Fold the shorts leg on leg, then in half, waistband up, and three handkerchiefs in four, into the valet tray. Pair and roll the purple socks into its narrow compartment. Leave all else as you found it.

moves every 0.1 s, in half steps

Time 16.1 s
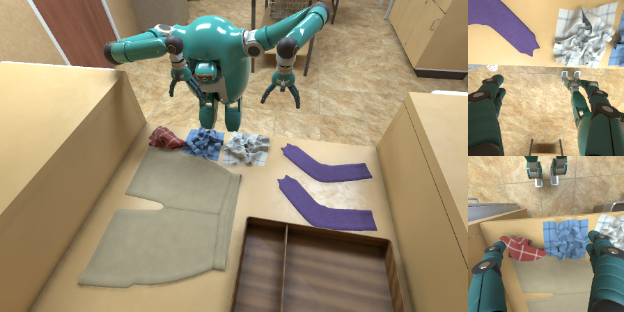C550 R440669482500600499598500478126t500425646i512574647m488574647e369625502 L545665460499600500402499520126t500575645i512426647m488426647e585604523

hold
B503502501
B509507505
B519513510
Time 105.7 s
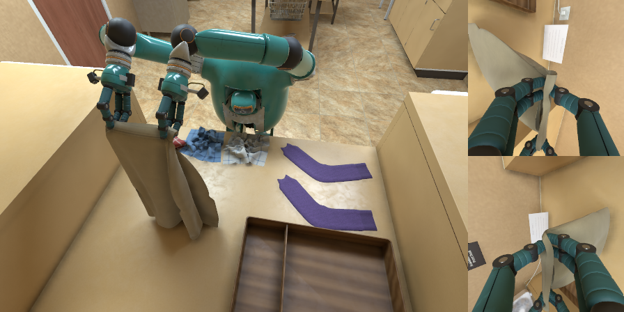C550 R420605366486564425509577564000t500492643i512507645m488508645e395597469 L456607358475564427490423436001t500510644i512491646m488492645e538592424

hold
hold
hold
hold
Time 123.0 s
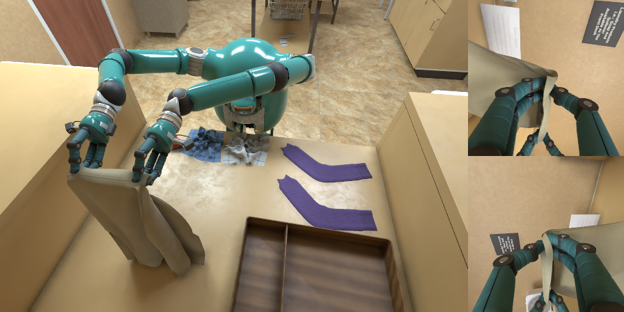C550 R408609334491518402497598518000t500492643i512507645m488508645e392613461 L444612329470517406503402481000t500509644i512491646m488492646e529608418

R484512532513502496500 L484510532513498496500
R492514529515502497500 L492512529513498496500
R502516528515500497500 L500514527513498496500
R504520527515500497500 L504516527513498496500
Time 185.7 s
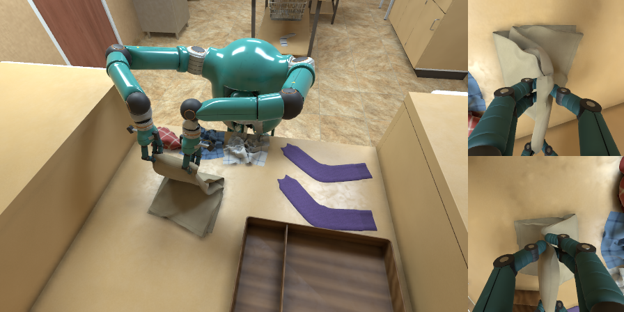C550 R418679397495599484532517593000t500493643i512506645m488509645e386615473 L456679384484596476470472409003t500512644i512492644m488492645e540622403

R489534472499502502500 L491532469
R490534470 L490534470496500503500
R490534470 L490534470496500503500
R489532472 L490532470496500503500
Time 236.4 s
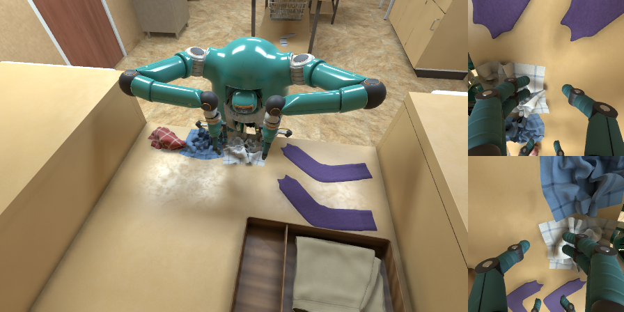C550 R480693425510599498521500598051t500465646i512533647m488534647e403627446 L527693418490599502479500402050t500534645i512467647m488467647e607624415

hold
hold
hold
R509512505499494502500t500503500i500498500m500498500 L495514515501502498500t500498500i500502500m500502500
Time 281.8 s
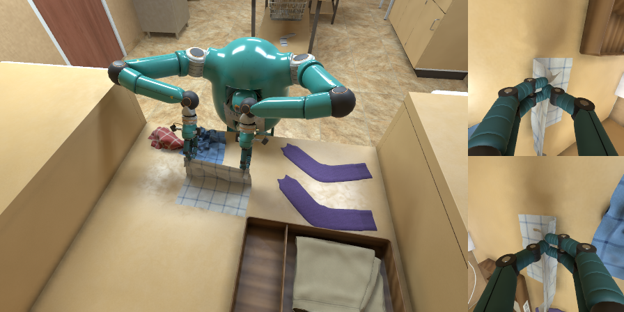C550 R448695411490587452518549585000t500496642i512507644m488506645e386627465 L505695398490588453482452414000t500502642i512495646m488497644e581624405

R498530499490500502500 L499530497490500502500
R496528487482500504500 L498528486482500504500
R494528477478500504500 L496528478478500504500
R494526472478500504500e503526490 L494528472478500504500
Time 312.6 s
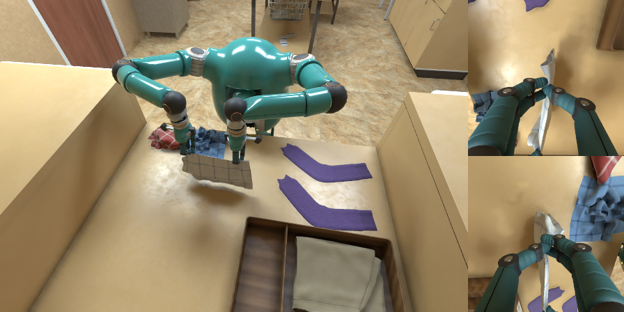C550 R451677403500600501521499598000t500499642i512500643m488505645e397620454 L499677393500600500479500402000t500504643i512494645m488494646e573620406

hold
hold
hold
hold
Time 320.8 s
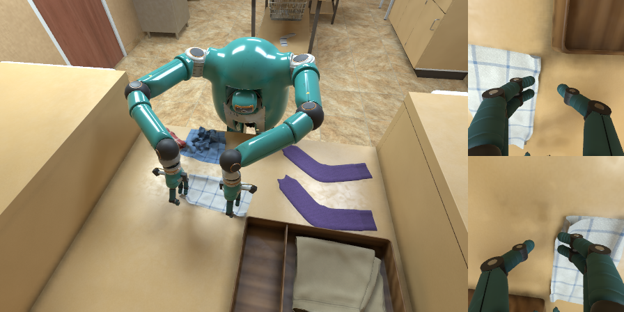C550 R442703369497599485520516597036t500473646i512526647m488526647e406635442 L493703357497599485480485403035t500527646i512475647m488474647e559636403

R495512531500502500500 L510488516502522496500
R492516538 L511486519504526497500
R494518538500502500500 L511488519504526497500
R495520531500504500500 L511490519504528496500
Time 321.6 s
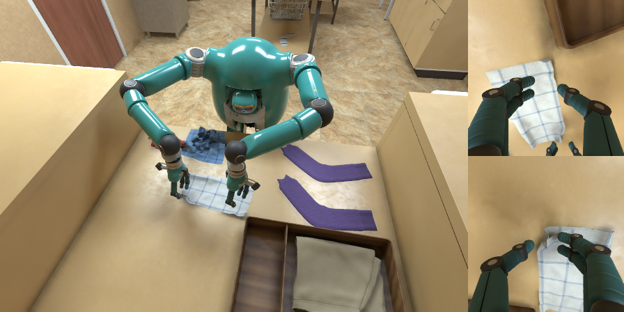C550 R440710380497599485524516596036t500473646i512526647m488526647e398638448 L498699365498600490442491419035t500527646i512475647m488474647e566633403

R500522500 L513500513504532496500
R500520500 L515500514504534497500
R500518500 L515502514504534497500
R500514500 L512502513504534497500
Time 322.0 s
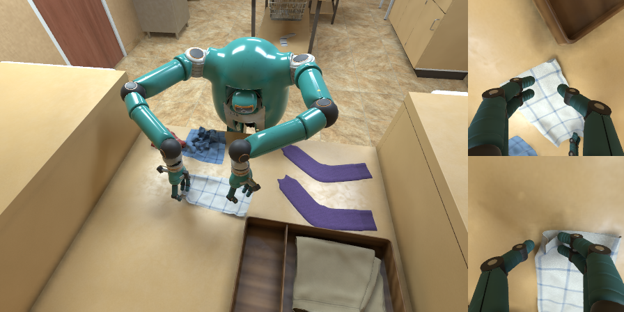C550 R440715380497599485524516596036t500473646i512526647m488526647e399640448 L501699368498600493424494435035t500527646i512475647m488474647e570633403

R499508497 L510500512504534496500
R496504487 L510500512504536497500
R493502474e513498487 L509502513504536497500
R491502464 L507506513504534497500
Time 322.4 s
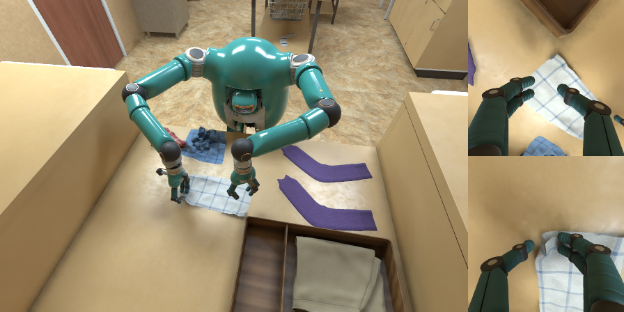C550 R439716378497599485524515596036t500473646i512526647m488526647e400640446 L503699371499600496409498458035t500527646i512475647m488474647e572634403

R489502456 L506506510504534497500
R488502453 L507506508503534499500
R489502456m500500499 L506508510503534499500
R489502468 L504508509503534499500
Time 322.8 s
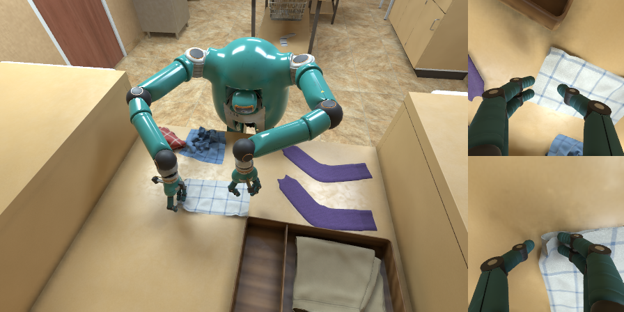C550 R437716369497599485524515596036t500473646i512526647m488526647e405642442 L504700373499600498402499479035t500527646i512475647m488474647e574635403

R491500482 L504508506504534497500
R490494493 L502508505503530499500
R487488498 L502510505500528500500
R483478503m500500501 L504510504500528500500
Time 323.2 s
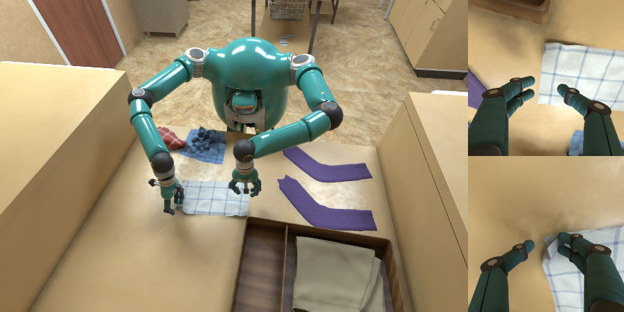C550 R434715366497599485524515596036t500473646i512526647m488526646e406642442 L505702374500600500400500505035t500527646i512475647m488474647e574636403

R481470506 L504510504500528500500
R478464509 L503512504500526500500e502498501
R476464508 L501512503500524500500
R475464510 L501512503500524500500
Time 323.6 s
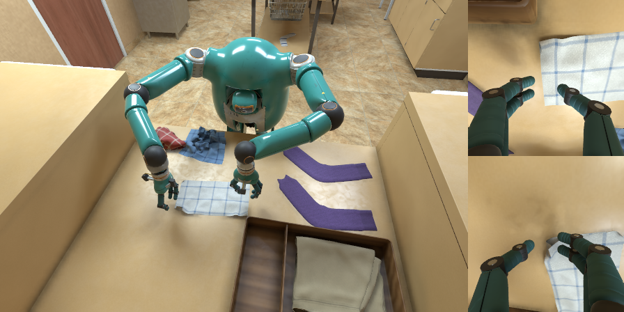C550 R430707367497599485524516596036t500473646i512526647m488526647e403639444 L506705375500600500403500525035t500527646i512475647m488474647e575636403

R478468512 L501512503500522500500
R486478506 L500508500500512500500
hold
hold
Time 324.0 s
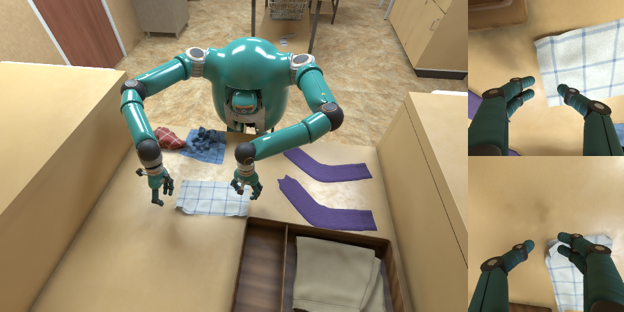C550 R426703369497599485524516596036t500473646i512526647m488526647e400636446 L506707375500600500406500534035t500527646i512475647m488474647e575638403

hold
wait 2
R500498500
hold
hold
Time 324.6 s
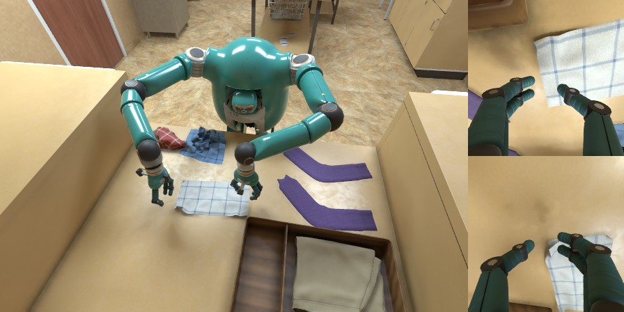C550 R427703369497599485524516596036t500473646i512526647m488526647e401636446 L506707375500600500406500534035t500527646i512475647m488474647e575638403

hold
R495488520502500501500 L500502500500496500500
R490474538e473476527 L499506502500492500500
R487466547503498499500e469470534 L496508503500490500500
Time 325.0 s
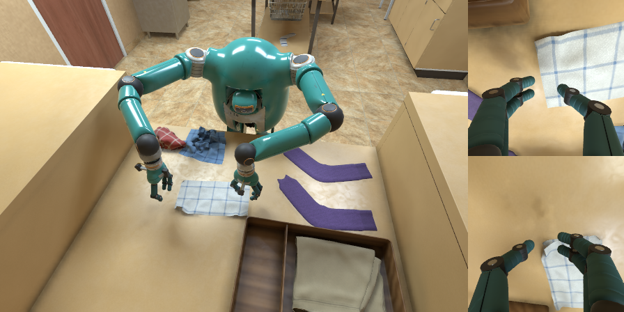C550 R425699374496599485523515596036t500473646i512526647m488526647e398634449 L506707375500600500405500530035t500527646i512475647m488474647e575638403

R487468552505498498500 L496508503500488500500
R488466554505498498500 L497508501500486500500
R491472558504498500500 L499512502500486500500
R492472559504498500500 L497512501500486500500
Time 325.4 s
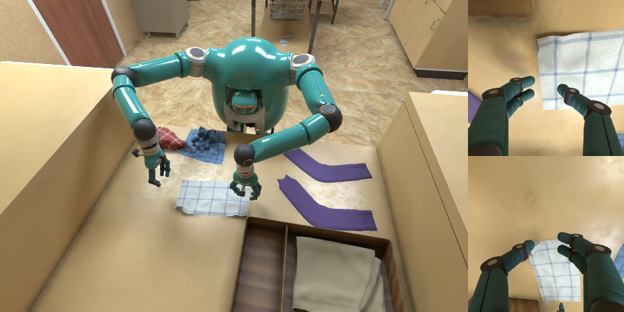C550 R423692386497599488522512597036t500473646i512526647m488526647e391629458 L505709376500600500402500521035t500527646i512475647m488474647e574639403

R494472560505498498500 L497510501500486500500
R497476563505498498500 L500512500500486500500
R501478564505498498500 L500512500500488500500
R503482564507498499500e484478537 L499512502
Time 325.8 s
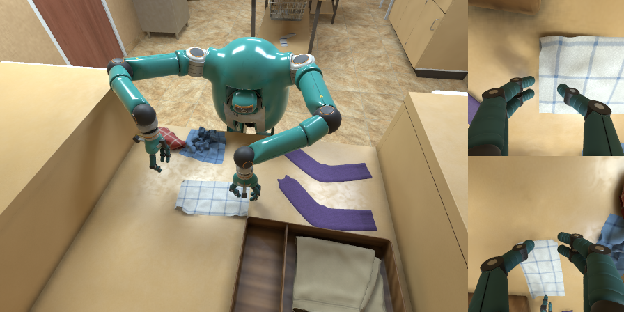C550 R423687400498600492521509597036t500473646i512526647m488526647e385626467 L505712376500600500401500511035t500527646i512475647m488474647e574640403

R503484564507498499500 L497512501
R503484564507500499500 L498512499
R506486564507500499500 L500512500
R507488562507500499500 L500512500
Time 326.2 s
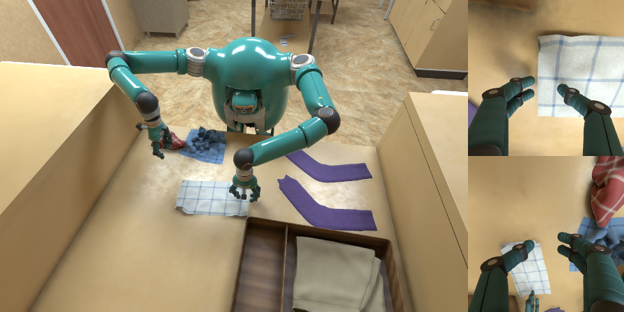C550 R424684413499600496520504598036t500473646i512526647m488526647e382622476 L504714376500600500401500512035t500527646i512475647m488474647e573642403

R508492560507500499500 L500512500
R510494556505500498500 L500510500
R509496549505500498500 L500508500
R505498530
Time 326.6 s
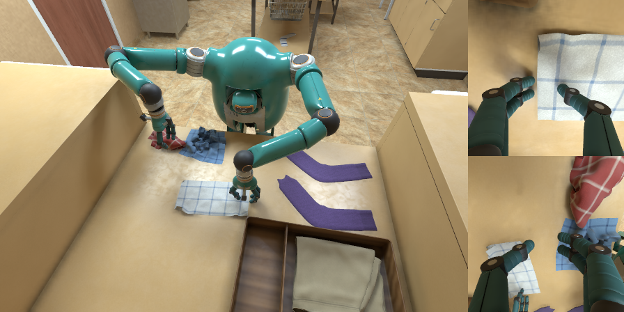C550 R426683425499600499521501598036t500473646i512526647m488526647e379621483 L504716376500600500401500512035t500527646i512475647m488474647e573643403

R502500510 L500502500
R500500500
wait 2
L500502500
L500506500
L500508500
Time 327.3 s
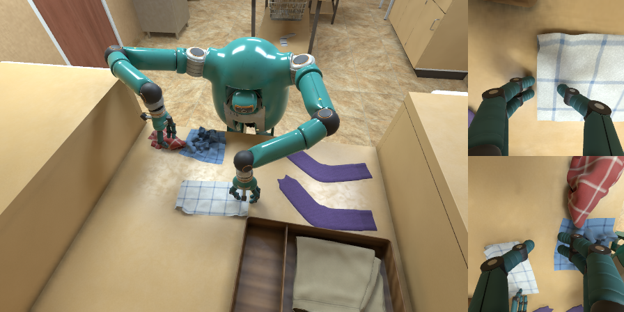C550 R426683425500600500521500598036t500473646i512526647m488526647e379621483 L504717376500600500401500512035t500526646i512475647m488474647e573643403

L500510500t500501500
hold
Li500500499
L500508500
hold
Lt500502500
L503506499m500501500
Lt500502501i500500501
L500506500t500502501
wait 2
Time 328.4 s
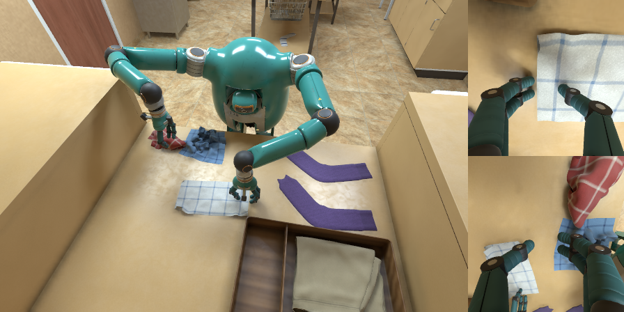C550 R426683425500600500520500598036t500473646i512526647m488526647e379621483 L504717376500600500401500512036t500528646i512474647m488474646e573643403

hold
hold
L500506500499500497500t500500501
L500508500t500500501
Lt500500501
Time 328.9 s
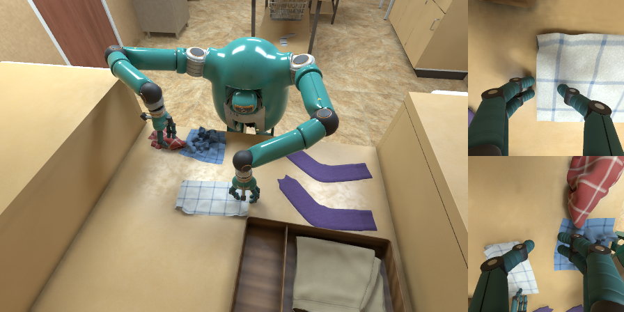C550 R426683425500600500521500598036t500473646i512526647m488526647e379621483 L504717376500600500401500512035t500527646i512474647m488474646e572643403

Lt500501500
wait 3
Lt500499500i500501500
L503510499500498496500t500495499i500504499m500504499
L503510499501498494500t500489497i500509498m500508498
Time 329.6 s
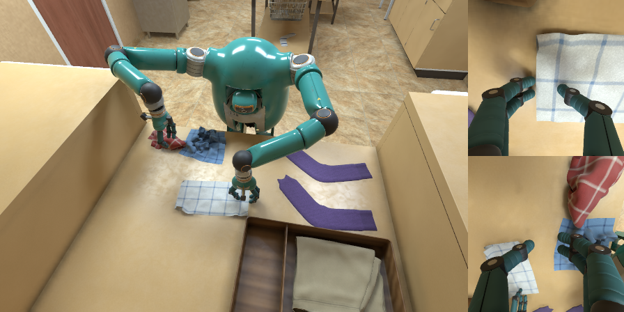C550 R426683425500600500521500598036t500473646i512526647m488526647e379621483 L504717376501600500401501511032t500526645i512477646m488476646e572643403

L503508499t500481494i500514496m500514496
Lt500482494i500513496m500513496
L502506501t500483493i500514495m500514495
L500504500499500497500t500490497i500510498m500509498
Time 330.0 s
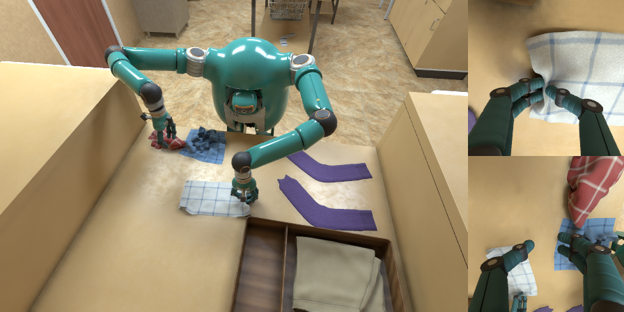C550 R426682425500600500520500598036t500473646i512526647m488526647e379621483 L504718376503600500401503511000t500507639i512491642m488490642e571643402

L500504500t500495500i500506500m500505500
L500508500t500497500i500504500
L500512500501500498500t500497500
L500512500m500504500
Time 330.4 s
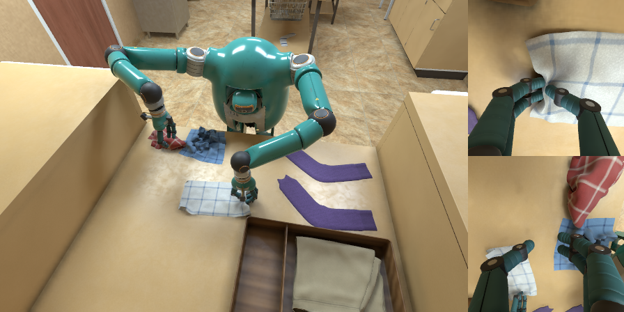C550 R426682425500600500520500598036t500473646i512526647m488526647e379621483 L504718376504600500401504511000t500507640i512491643m488490643e570643403

hold
L500510500501500498500t500494498i500507498m500507498
Lt500489495i500511496m500511496
L500508500t500488495i500512496m500512496
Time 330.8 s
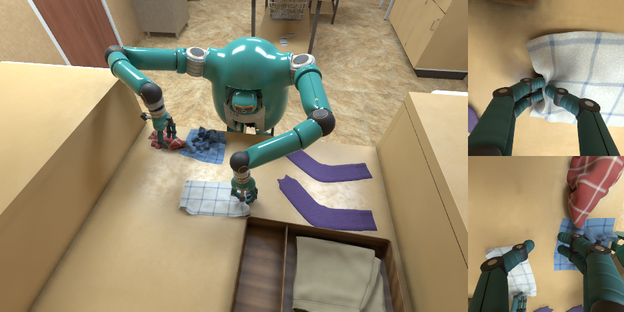C550 R426683425500600500520500598036t500473646i512526647m488526647e379621483 L504718376505600500401505511000t500506641i512491644m488490644e570643402

L500508500501500498500
Lt500488494i500512495m500513495
Lt500487494i500513495
hold
hold
L502508501
Lt500487493m500514494
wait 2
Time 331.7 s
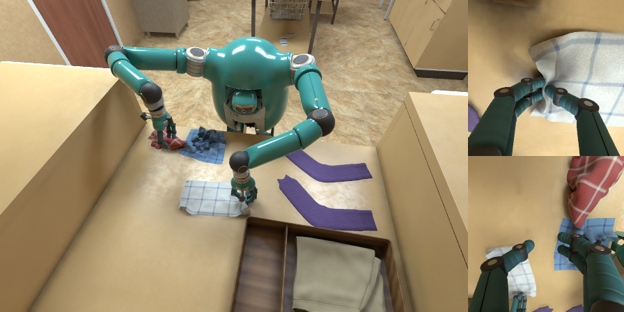C550 R426683425500600500521500598036t500473646i512526647m488526647e379621483 L504718376506600500401506511000t500506641i512492644m488490644e569643402

L500508500501500498500
hold
hold
L499506502500500500500
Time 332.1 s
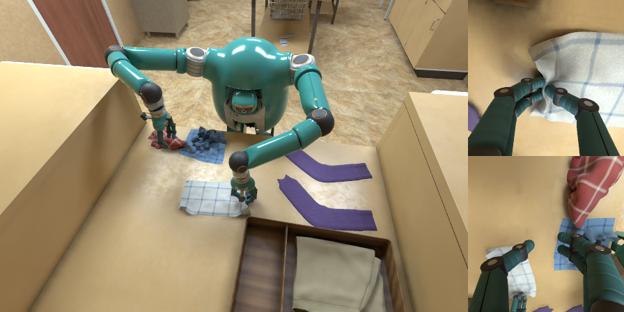C550 R426683425500600500521500598036t500473646i512526647m488526647e379621483 L504718376506600500401506511000t500506641i512492645m488490644e569643402

L495496502499500506500
L487484500501500512500
L482474500502500514500t500487493i500513494
L479468501501500516500m500512495
